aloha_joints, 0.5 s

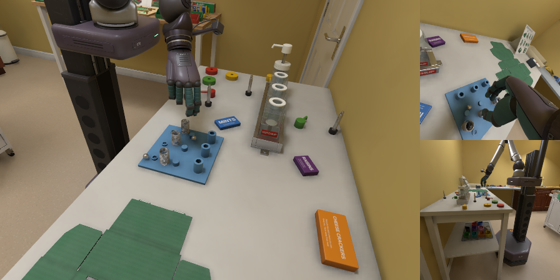R joints 57 32 34 128 -110 34 128, 407 -229 982, 0 0 -100, 53 -85 0, 25, tips 15 27 124, 24 67 125, 6 67 126, -10 40 66, -21 39 59. Torso joints 782. Base. Camera 582 -708 1289, -18 76 -63, 96 28 7
[1.003, 0.559, 0.593, 2.231, -1.911, 0.593, 2.228, 0.26, 0.015, 0.027, 0.124, 0.024, 0.067, 0.125, 0.006, 0.067, 0.126, -0.010, 0.040, 0.066, -0.021, 0.039, 0.059, 0.782, 0.000, 0.000, 0.000]

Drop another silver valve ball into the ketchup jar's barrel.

[1.217, 0.642, 0.472, 2.200, -2.121, 0.555, 2.363, 0.26, 0.015, 0.027, 0.124, 0.024, 0.067, 0.125, 0.006, 0.067, 0.126, -0.010, 0.040, 0.065, -0.022, 0.040, 0.059, 0.782, 0.000, 0.000, 0.000]
